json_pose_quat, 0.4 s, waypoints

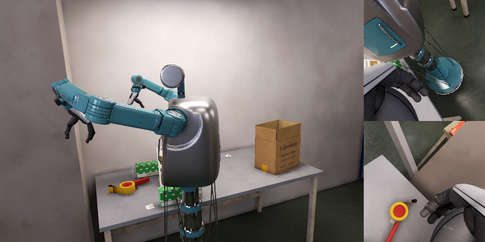R 389 -350 1332, -35 -22 -91, 77 48 -41, 66, tips 15 6 125, 22 87 126, 4 87 126. L 445 289 1332, 29 18 -94, 80 48 34, 68, tips 15 -6 124, 21 -88 126, 4 -89 126. Base. Camera -184 1237 1607, 16 -96 -21, -99 -16 -5
{"right": {"position": [0.389, -0.350, 1.332], "rotation": [0.100, -0.474, -0.855, 0.183], "gripper": 0.066, "thumb": [0.015, 0.006, 0.125], "index": [0.022, 0.087, 0.126], "middle": [0.004, 0.087, 0.126]}, "left": {"position": [0.445, 0.289, 1.332], "rotation": [0.083, 0.484, 0.858, 0.153], "gripper": 0.068, "thumb": [0.015, -0.006, 0.124], "index": [0.021, -0.088, 0.126], "middle": [0.004, -0.089, 0.126]}, "base": [0.000, 0.000, 0.000]}

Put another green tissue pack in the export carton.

{"right": {"position": [0.392, -0.416, 1.236], "rotation": [0.130, -0.660, -0.724, 0.153], "gripper": 0.084, "thumb": [0.015, -0.003, 0.125], "index": [0.022, 0.096, 0.126], "middle": [0.004, 0.096, 0.125]}, "left": {"index": [0.021, -0.089, 0.126]}}
